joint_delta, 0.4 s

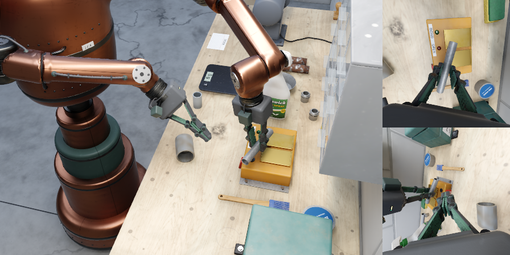R joints 98 20 -89 72 -112 40 -71, 666 228 162, 55 47 -69, -15 -76 -63, 0. L joints 97 45 -122 40 -57 71 -59, 744 363 122, 5 17 -98, 91 40 12, 23. Torso joints 471. Camera 1381 -191 1011, -63 33 -70, 49 87 -4

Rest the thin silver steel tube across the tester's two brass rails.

R457384510335404416558501 L460506494416518514588491
